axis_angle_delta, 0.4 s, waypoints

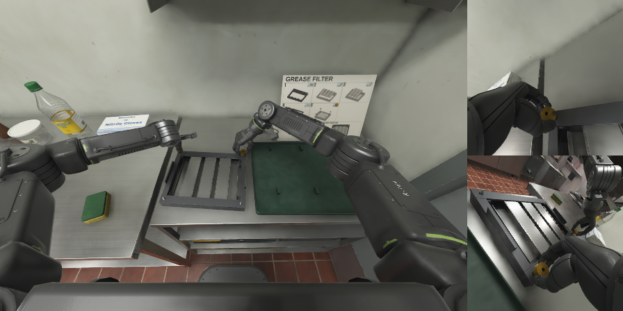R 568 -40 66, 0 0 -100, -24 97 0, 19, tips 13 22 104, 20 54 106, 5 54 105, -9 36 47, -18 35 43. L 585 237 65, 0 0 -100, -90 -43 0, 19, tips 12 -23 105, 20 -55 105, 5 -55 105, -8 -36 47, -18 -36 43. Base. Head 0 50. Camera 132 1 573, 63 0 -77, 0 -100 0

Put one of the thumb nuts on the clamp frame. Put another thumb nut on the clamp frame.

right position: -0.1 0.1 -0.5; rotation: -0.21 -0.91 0.36 0.1; gripper: 0.4; thumb: 0.2 1.9 -0.6; index: -0.2 -1.1 -0.4; middle: 0.0 -0.8 -0.3; ring: 0.0 0.0 0.0; little: 0.0 0.0 0.0
left position: 0.0 -0.1 -0.4; gripper: 0.4; thumb: 0.2 -1.9 -0.5; index: -0.2 1.1 -0.4; middle: 0.0 0.8 -0.3; ring: 0.0 0.0 0.0; little: 0.0 0.0 0.0
base: 0.0 0.0 0.0
